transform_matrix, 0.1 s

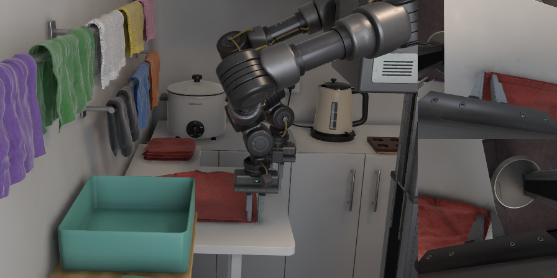R 296 -68 14, 1 0 -100, -100 0 -1, 17. L 369 171 14, 1 0 -100, 100 0 1, 16. Base. Camera 469 1525 645, 1 -95 -30, -100 -2 1
right matrix: -0.002 -1.000 0.010 0.296 -1.000 0.002 0.002 -0.068 -0.002 -0.010 -1.000 0.014; gripper: 0.017
left matrix: 0.004 1.000 0.007 0.369 1.000 -0.004 0.000 0.171 0.000 0.007 -1.000 0.014; gripper: 0.016
base: 0.000 0.000 0.000

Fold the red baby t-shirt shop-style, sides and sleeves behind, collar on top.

right matrix: -0.002 -1.000 0.005 0.295 -1.000 0.002 0.001 -0.068 -0.001 -0.005 -1.000 0.012; gripper: 0.016
left matrix: 0.004 1.000 0.000 0.368 1.000 -0.004 -0.003 0.172 -0.003 0.000 -1.000 0.011
